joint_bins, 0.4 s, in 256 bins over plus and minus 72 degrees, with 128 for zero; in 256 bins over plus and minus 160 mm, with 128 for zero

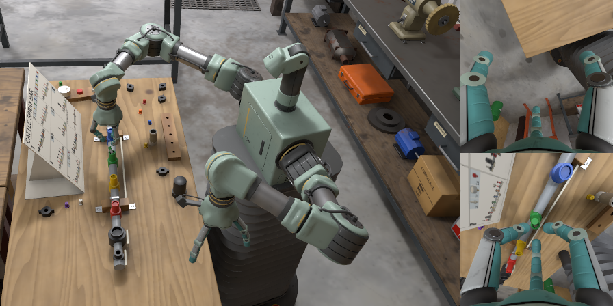R joints 105 46 -103 97 -113 105 30, 512 -268 1038, 0 0 -100, -97 23 0, 27, tips 0 -22 147, 19 11 146, -19 11 146. L joints 143 59 -115 111 -103 126 -85, 378 327 1215, 0 0 -100, 0 -100 0, 142, tips 0 82 147, 71 -41 147, -71 -41 147. Torso joints 398. Base. Camera 709 892 2154, -36 -61 -70, -91 39 13

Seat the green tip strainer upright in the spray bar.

125 131 132 124 135 125 122 49 128 128 128 128 128 128 128 128 128 128 128 128 128 128 128 128 255 128 128 128 128 128 128 128 128 128 128 128 128 128
